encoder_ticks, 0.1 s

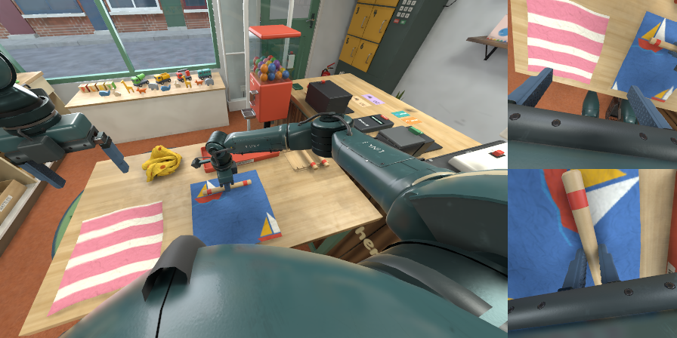R joints 74 17 -97 74 -103 75 -26, 502 -63 831, 1 0 -100, 100 -6 1, 19. L joints 102 50 -90 106 100 -97 57, 439 216 1087, 0 0 -100, 0 -100 0, 110. Torso joints 434. Base. Head -20 48. Camera 103 -27 1360, 63 -23 -74, -34 -94 0
2888,2243,943,2895,880,2898,1749,19,3212,2617,1027,3255,3190,944,2694,110,434,0,0,2048,1820,2595

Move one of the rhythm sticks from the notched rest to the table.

2883,2240,941,2889,877,2892,1747,12,3212,2617,1027,3255,3190,944,2694,110,434,0,0,2048,1819,2595
